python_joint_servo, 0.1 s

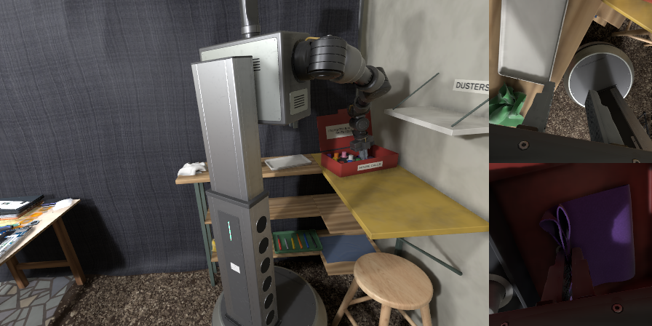R joints 75 11 -120 51 -53 -5 84, 646 -210 33, 19 -15 -97, 77 -59 24, 5. L joints 106 4 -113 117 -65 6 164, 409 79 251, -1 -1 -100, -59 -81 1, 37. Torso joints 836. Base. Camera -711 -556 548, 70 62 -36, 64 -77 -8
right.servo_j([1.314, 0.190, -2.089, 0.896, -0.924, -0.095, 1.469])
right.gripper.move(0.005)
left.servo_j([1.852, 0.078, -1.971, 2.038, -1.128, 0.100, 2.863])
left.gripper.move(0.037)
torso.move(0.836)
base.move(0.000, 0.000, 0.000)

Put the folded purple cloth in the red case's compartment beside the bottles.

right.servo_j([1.313, 0.191, -2.084, 0.884, -0.926, -0.071, 1.458])
right.gripper.move(0.007)
